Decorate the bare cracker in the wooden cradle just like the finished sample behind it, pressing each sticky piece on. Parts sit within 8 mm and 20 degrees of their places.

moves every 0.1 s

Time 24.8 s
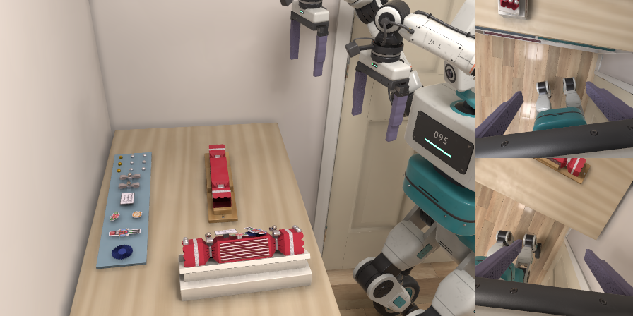C534 R552636575500600500463500593128e606603615 L584644501500600500462500593128e643602461

hold
R500498500 L500498500
R500494500e500494500 L500494500e500494500
R500488500e500487501 L500488500e500487500
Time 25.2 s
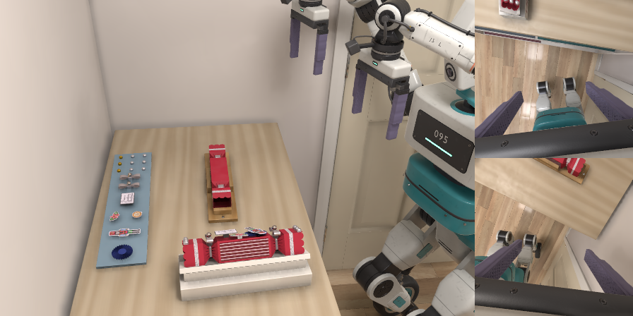C534 R552634575500600500463500593128e606602614 L584642501500600500463500593128e643601461

R500482500e500481501 L500482500e500481500
R500477500e500479499 L500477500e500479501
R500473500e500477496 L500473500e499479503
R500475500e500478497 L500475500e499480502
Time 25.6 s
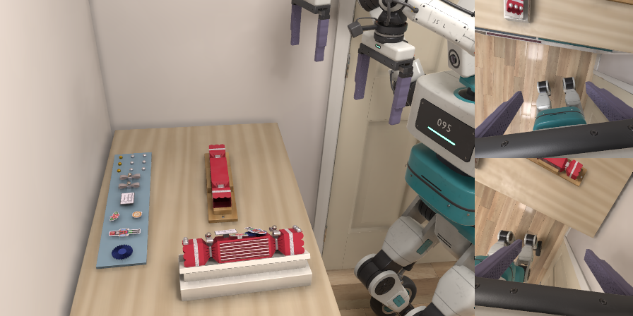C534 R552623575500600500463500593128e606593614 L584632501500600500462500593128e643592462

R500479500e500480500 L500479500e500480500
R500481500e500480501 L500481500e500480500
R500482500e500480501 L500481500e500480499
R500480500e500480501 L500480500e500480499
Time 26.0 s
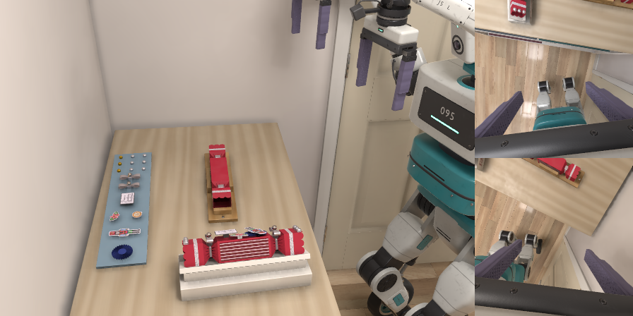C534 R552615575500600500463500593128e605585613 L584623501500600500463500593128e643583462

R500479500e500480500 L500480500e500479500
R500480500e500480500 L500480500e500479500
R500480500e500480500 L500480500e500479500
R500479500e500479500 L500479500e500479500
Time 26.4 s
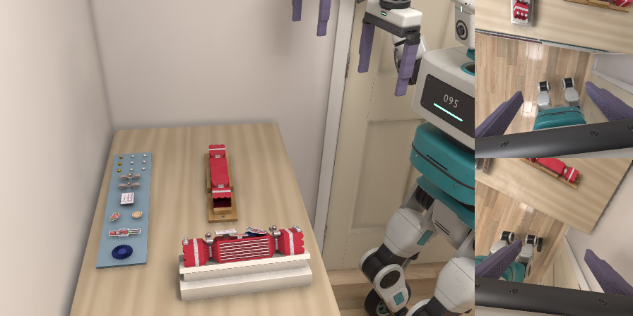C534 R552605575500600500463500593128e605576614 L584614501500600500462500593128e643574462

R500479500e500479500 L500479500e500479500
R500480500e500479500 L500480500e500479500
R500480500e500480501 L500480500e500479500
R500482500e500480502 L500481500e500479499
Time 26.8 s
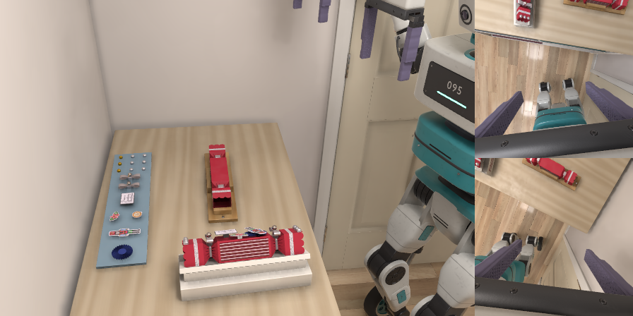C534 R552597575500600500462500593128e605567614 L584605501500600500463500593128e643565462

R500486500e501481504 L500486500e501479497
R500491500e501487503 L500492500e501486497
hold
hold
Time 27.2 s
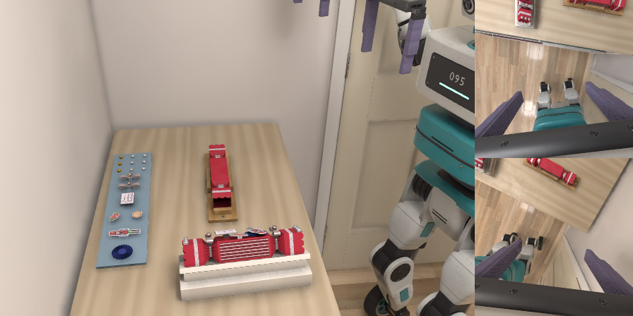C534 R552594575500600500463500593128e606561615 L584602501500600500463500593128e643559461

hold
B505500497
B517500491
B531500484
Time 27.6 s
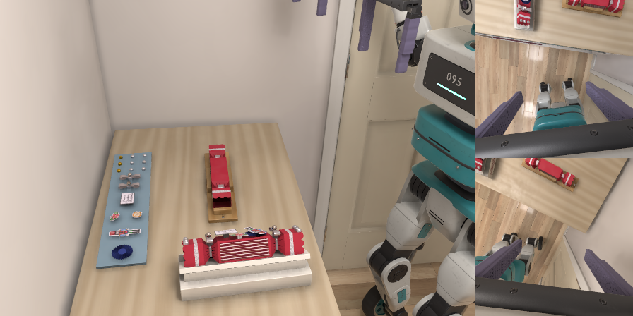C534 R550593576500600500464500593128e604561614 L581602501500600500464500593128e640559460

B543499478
R497502500 B553499474
L499500501 B559498470
B561498468
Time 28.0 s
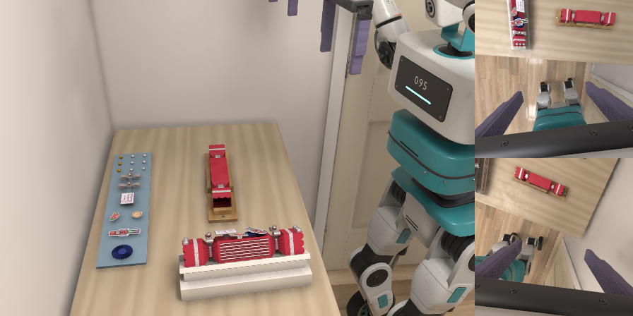C534 R531594578500600500472500596128e590561612 L555602501500600500472500596128e614559456

B560498469
B556499471
B548499475
B538499481
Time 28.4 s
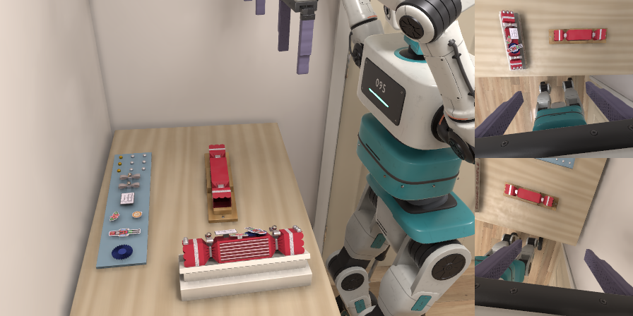C534 R512594582500600500480500598128e574561611 L531602503501600500480500598128e584559453

B525499487
R502499500 L502499500 B511500494
B502500502
B498500512
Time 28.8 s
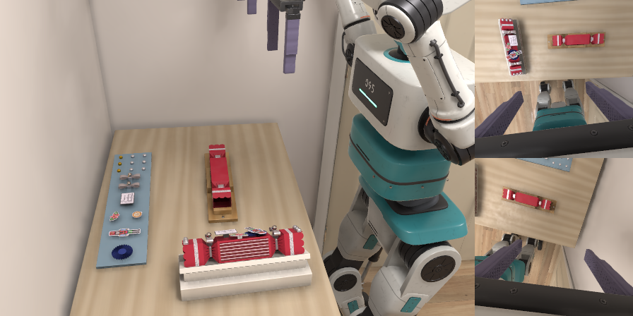C534 R509594582500600500481500598128e569561611 L526602503500600500481500598128e575560453

B499500523
R498500499 B500500533
B500500542
L500500499 B500500550
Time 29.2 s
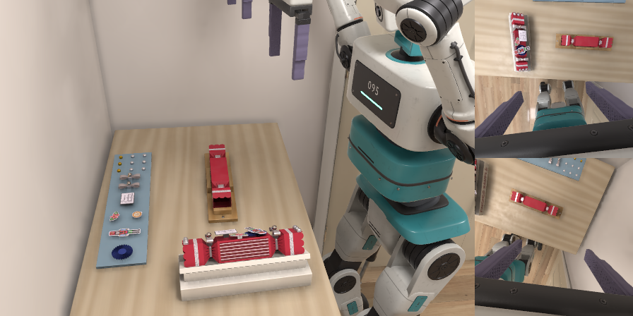C534 R502594570500600500471500596128e561561605 L529602493500600500470500596128e582559449

B500500557
R500500499 L501500499 B499500564
L500500499 B499500570
B499500574
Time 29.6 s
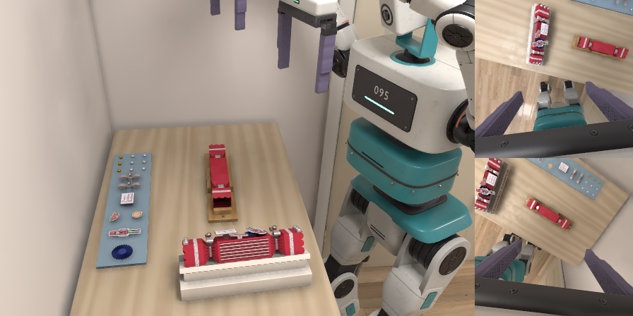C534 R495594545500600500452500588128e546561593 L536602476500600500452500588128e597559443

B499500577
B499500579
B499500580
B499500579
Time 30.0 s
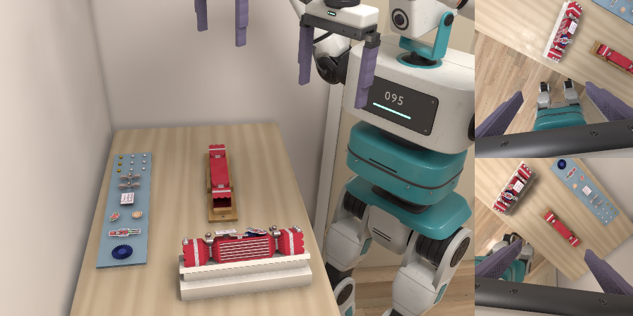C534 R492594515500600501432500574128e530561573 L549602457500600500432500574128e615559440

B499500577
B499500574
B499500569
B499500563
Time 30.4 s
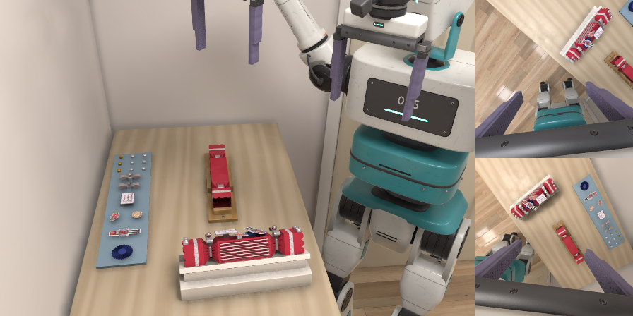C534 R496594488500600501418500557128e521561552 L564602443500600500418500557128e633559442

B499500556
B499500548
B499500539
B499500530
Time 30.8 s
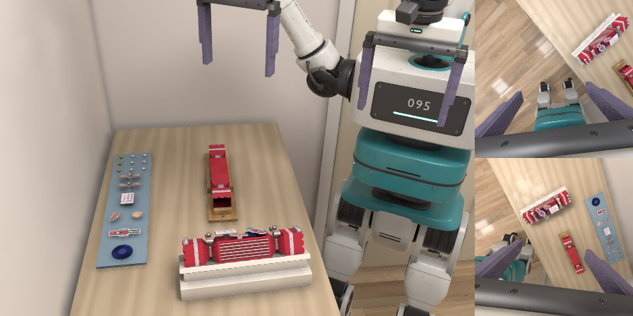C534 R502594471500600501411499545128e517561537 L575602437500600500411500545128e645559445

R499500501 B500500521
L499500501 B500500511
R499500501
hold
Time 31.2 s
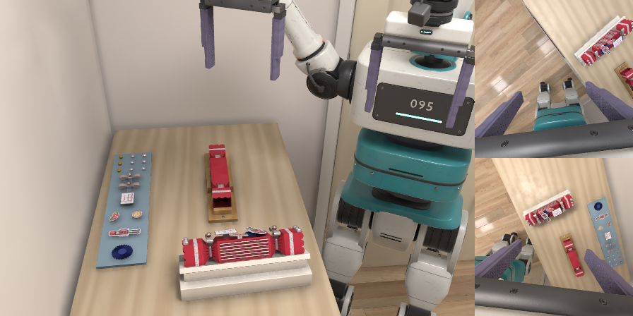C534 R503594468500600500410500543128e516561533 L577602436500600500410500543128e648559446

hold
hold
R499501500
R491505501499496501500e492506505
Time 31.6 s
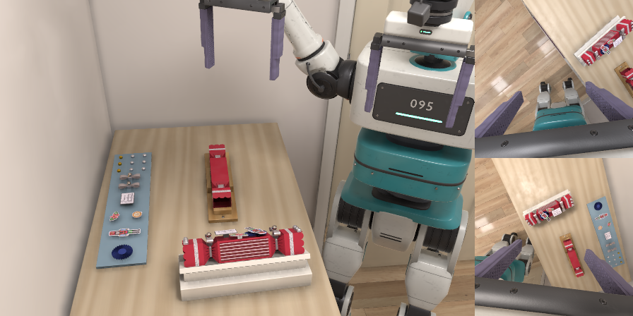C534 R503594469499600500409499542128e516561534 L577602436500600500410500543128e647559446

R482511502497492503500e486511511
R470515504494488506500
R460516506491485510460
R448513508489484516460
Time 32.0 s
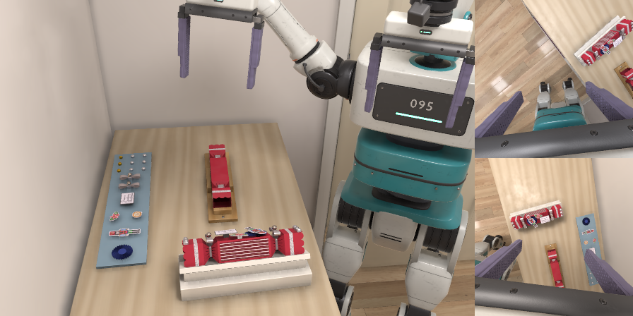C534 R488600471489599489403492524128e509568542 L577602436500600500410500543128e647559446

R439508511487485520460
R435498515486489522460
R435488520486494523460
R438481525488499523460
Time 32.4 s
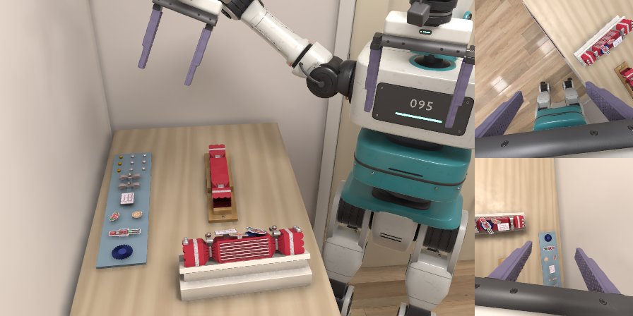C534 R460598478461586467408464515082e501582559 L577602436500600500410500543128e648559446

R442478529489504522460
R446476535489508519460
R448476540490511517479
R452479546490513514500
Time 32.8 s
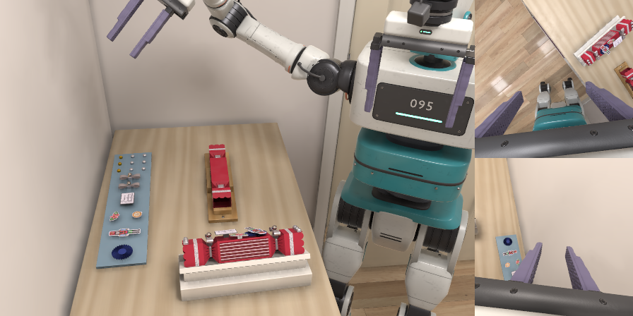C534 R437588494436566461424444532044e497597568 L577602436500600500410500543128e648559446

R455482550490515512500
R459486554491518509500
R462491558491519507500
R466497561490520505500
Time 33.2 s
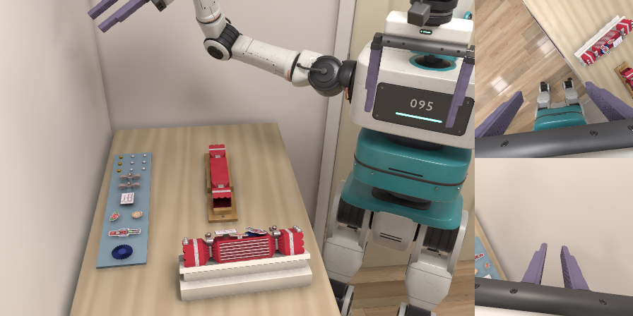C534 R420583518419551469442442557028e492614569 L577602436500600500410500543128e648559446

R469504562490521502500
R473512563490522499500e489528479
R477519564490522497500e493524482 Le499502501
R481527562490522494500
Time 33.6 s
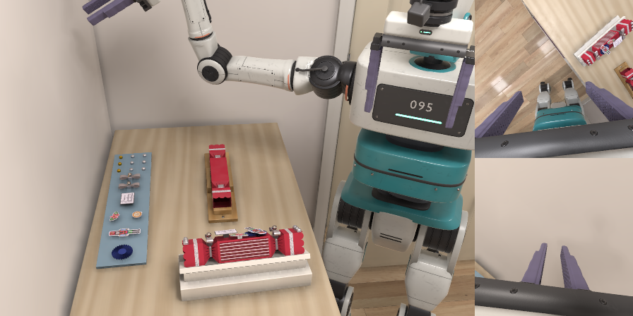C534 R409589544414548487462453580028e487627560 L577602436500600500410500543128e647560446

R485534560489523492500
R490541555489523490500
R494549550489522487500
R499555544488521484500
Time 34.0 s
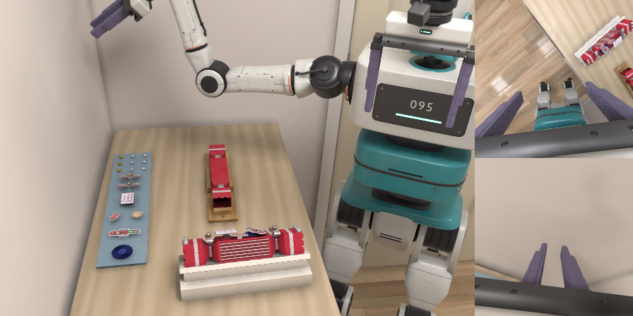C534 R405607566421561504483473595028e486635554 L577602436500600500410500543128e647560446

R504561536487520482500
R510565526488519480500
R514564517489518480500
R512547510492513485500e497505479
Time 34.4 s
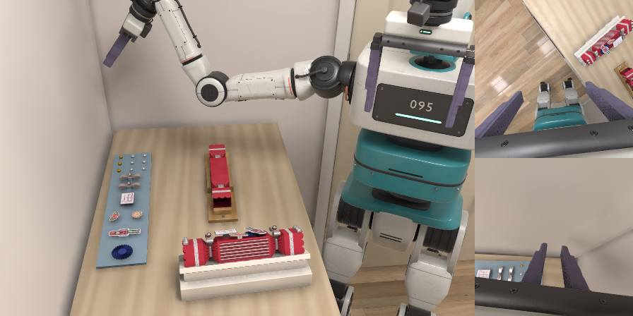C534 R410634577441581509504492600028e486641550 L577602436500600500410500543128e647560446

R508525502495507490500e494493467
R506512496497503493500e495489472
R506510497498502494500e498494485
R505512499498503495500e499498491
